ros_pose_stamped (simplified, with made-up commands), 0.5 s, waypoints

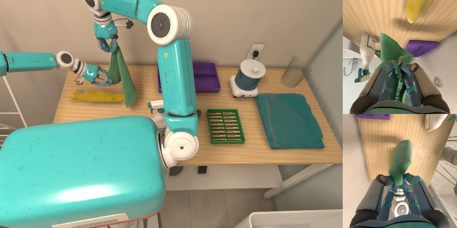R 474 -76 406, 5 -1 -100, -66 75 -4, 5, tips 0 -10 123, 9 0 124, 0 8 122, -8 0 123. L 488 -45 204, -2 -77 -64, 71 44 -55, 1, tips 0 6 124, 8 0 124, 0 -9 126, -8 0 126. Base. Camera -244 -152 992, 54 -15 -83, -18 -98 7
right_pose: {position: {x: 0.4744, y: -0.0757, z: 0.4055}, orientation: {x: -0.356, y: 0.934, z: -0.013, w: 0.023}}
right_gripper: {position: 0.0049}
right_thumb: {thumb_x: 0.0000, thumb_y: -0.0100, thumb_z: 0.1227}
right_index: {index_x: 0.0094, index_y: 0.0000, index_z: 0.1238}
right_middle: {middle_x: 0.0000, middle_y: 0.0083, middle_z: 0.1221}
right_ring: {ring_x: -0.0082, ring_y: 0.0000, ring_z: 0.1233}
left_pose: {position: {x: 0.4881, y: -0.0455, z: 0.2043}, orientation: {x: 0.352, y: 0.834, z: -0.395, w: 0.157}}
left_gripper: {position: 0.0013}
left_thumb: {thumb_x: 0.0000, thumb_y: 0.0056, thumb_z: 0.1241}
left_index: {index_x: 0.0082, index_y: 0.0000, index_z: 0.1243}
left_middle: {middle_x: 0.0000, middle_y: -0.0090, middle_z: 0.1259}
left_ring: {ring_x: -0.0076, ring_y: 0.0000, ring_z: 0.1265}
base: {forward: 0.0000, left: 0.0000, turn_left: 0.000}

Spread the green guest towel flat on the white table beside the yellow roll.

right_pose: {position: {x: 0.4754, y: -0.0697, z: 0.4015}, orientation: {x: -0.505, y: 0.863, z: -0.010, w: 0.020}}
right_gripper: {position: 0.0000}
right_thumb: {thumb_x: 0.0000, thumb_y: 0.0164, thumb_z: 0.1026}
right_index: {index_x: -0.0282, index_y: 0.0000, index_z: 0.0900}
right_middle: {middle_x: 0.0000, middle_y: -0.0244, middle_z: 0.0918}
right_ring: {ring_x: 0.0277, ring_y: 0.0000, ring_z: 0.0895}
left_pose: {position: {x: 0.4931, y: 0.0018, z: 0.2166}, orientation: {x: 0.369, y: 0.861, z: -0.326, w: 0.129}}
left_gripper: {position: 0.0000}
left_thumb: {thumb_x: 0.0000, thumb_y: -0.0235, thumb_z: 0.1005}
left_index: {index_x: -0.0281, index_y: 0.0000, index_z: 0.0890}
left_middle: {middle_x: 0.0000, middle_y: 0.0344, middle_z: 0.0864}
left_ring: {ring_x: 0.0344, ring_y: 0.0000, ring_z: 0.0852}
base: {forward: -0.0002, left: 0.0000, turn_left: 0.000}
